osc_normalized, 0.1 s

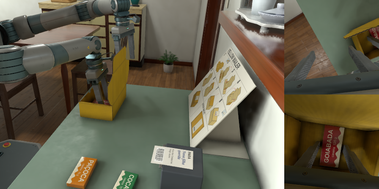R 681 -21 20, 20 -1 -98, -3 -100 0, 70. L 731 182 156, 11 0 -99, -33 -94 -3, 100. Base. Camera 975 -923 541, -13 88 -45, 99 16 4

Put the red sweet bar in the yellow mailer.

[-0.003, 0.000, 0.009, 0.000, 0.000, 0.000, -0.10, 0.000, 0.000, 0.000, 0.000, 0.000, 0.000, -0.56, 0.000, 0.000, 0.000]
